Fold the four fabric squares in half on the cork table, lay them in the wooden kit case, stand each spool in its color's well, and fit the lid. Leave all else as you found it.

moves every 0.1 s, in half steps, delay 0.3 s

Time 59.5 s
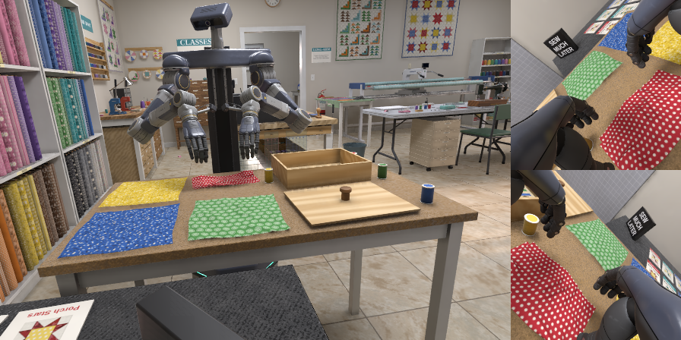C516 R446565522500600498541499409070t515504624i521589625m504589625r488589621l473592608e371546581 L488565529500600498510502599070t515495625i521411626m504411626r488410622l473409608e548546600

B546492504
L498496507500500500500 B540494504
L499494508 B530495503
B518497502
hold
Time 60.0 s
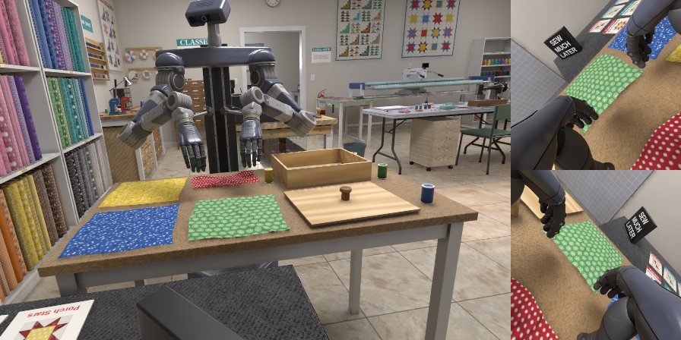C516 R447566495500600499542499409070t515504624i521589625m504589625r488589621l473592608e372546556 L489566503500600499509501600070t515495625i521411626m504411626r488410622l473409608e548546577

hold
hold
hold
hold
R500502497 L500502497
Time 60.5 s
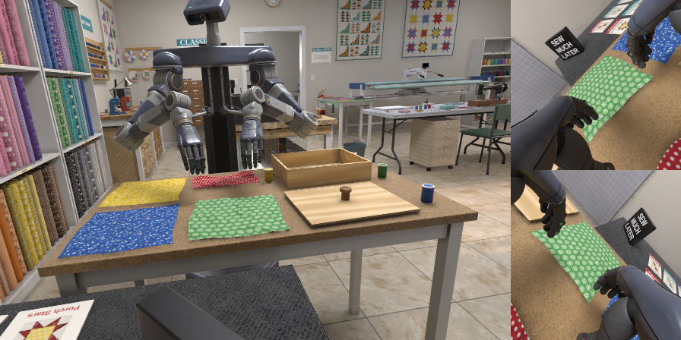C516 R448565490500600499543499410070t515504624i521589625m504589625r488589621l473592608e372546547 L490565497500600499508501600070t515495625i521411626m504411626r488410622l473409608e549546569

hold
hold
R506498482 L506498482
R512500458 L512500456
R516502442 L516502439
